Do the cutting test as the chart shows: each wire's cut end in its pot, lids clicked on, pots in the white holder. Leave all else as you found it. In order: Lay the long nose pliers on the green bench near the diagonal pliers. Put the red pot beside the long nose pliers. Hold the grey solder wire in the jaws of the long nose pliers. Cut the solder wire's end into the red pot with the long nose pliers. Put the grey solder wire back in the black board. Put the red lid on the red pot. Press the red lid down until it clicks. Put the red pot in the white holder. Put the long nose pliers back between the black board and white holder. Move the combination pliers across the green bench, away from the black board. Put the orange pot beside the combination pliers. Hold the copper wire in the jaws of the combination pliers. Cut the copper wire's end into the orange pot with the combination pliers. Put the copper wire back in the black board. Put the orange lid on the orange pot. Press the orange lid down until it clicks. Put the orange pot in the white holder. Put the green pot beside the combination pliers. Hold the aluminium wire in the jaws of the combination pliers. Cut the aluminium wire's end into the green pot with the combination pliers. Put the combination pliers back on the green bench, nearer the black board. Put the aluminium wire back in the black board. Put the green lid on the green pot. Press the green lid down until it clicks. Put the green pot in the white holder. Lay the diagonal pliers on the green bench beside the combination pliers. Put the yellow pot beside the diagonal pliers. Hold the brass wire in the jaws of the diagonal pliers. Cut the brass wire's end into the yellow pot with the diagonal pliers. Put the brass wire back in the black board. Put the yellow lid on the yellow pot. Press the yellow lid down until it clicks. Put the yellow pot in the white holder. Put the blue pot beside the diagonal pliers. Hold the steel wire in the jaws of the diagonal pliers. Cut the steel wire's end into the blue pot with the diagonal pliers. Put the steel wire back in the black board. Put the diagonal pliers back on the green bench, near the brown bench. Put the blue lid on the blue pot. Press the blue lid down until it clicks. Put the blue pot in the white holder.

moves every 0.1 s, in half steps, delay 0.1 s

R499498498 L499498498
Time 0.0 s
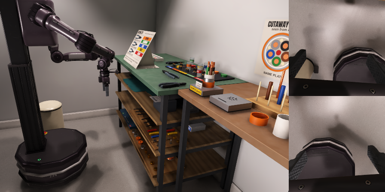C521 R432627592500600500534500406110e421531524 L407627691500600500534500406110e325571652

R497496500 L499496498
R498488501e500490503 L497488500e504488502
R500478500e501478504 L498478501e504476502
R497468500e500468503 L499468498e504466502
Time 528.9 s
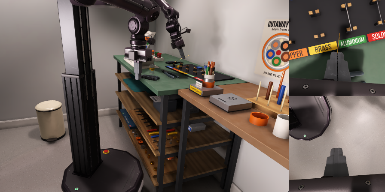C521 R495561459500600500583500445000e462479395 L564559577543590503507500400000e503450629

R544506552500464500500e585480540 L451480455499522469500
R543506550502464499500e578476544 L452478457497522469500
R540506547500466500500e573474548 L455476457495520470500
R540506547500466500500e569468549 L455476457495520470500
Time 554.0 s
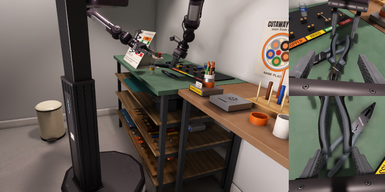C521 R545571568463591520547500588052e556467492 L515554584583546467463500407077e396480621

L515484490514514528500
L521490485515506529500
L525494483516502531500
L525498483517500532500
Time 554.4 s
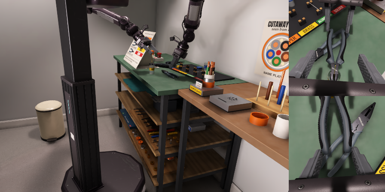C521 R545571568463591520547500588052e556467492 L518551582567565464454499411077e404477625

L524506485519500531500
L521514485517500532500
L516522488519500534500
L511528491517502532500
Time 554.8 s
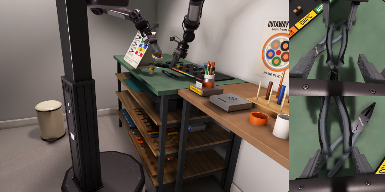C521 R546571568463591520547500588052e557467492 L524552579549583474454500411077e421480625

L505532493517500532500
L500530497517500532500e596494473
L500524497516500531500
L499522498516500528500
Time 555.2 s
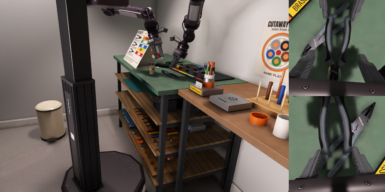C521 R546571568463591520547500588052e557467492 L526559578527595486453500412077e441480621

L499526496513500521500
L503532495
L505538496
L503540497
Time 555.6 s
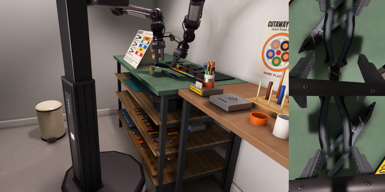C521 R546571568463591520547500588052e557467492 L527565578512599494454500411077e454481614

L503530497
hold
hold
hold
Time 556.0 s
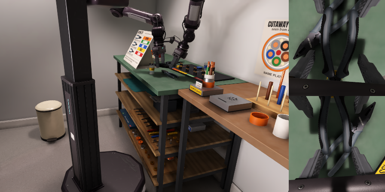C521 R546571568463591520547500588052e557467492 L528572577512599494453500411077e455483612

hold
L497498500500500500497
hold
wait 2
L497498500500500500497
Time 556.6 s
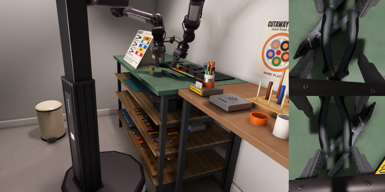C521 R546571568463591520547500588052e557467492 L528572577512599494453500411074e455483612

hold
L499498498500500500497
hold
L497498500500500500497
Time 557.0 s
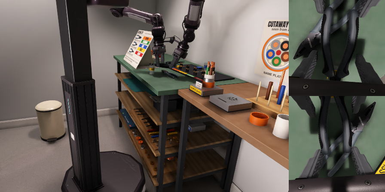C521 R546571568463591520547500588052e557467492 L528572577512599494453500411068e455483612

hold
L497500500500500500497
hold
L496498498500500500497
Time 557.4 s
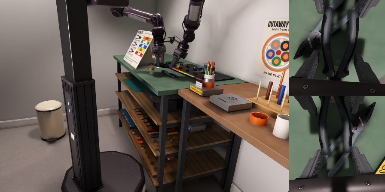C521 R546571568463591520547500588052e557467492 L528572577512599494454500411062e455483612

hold
L497498500502500499497
hold
L497500500500500500497
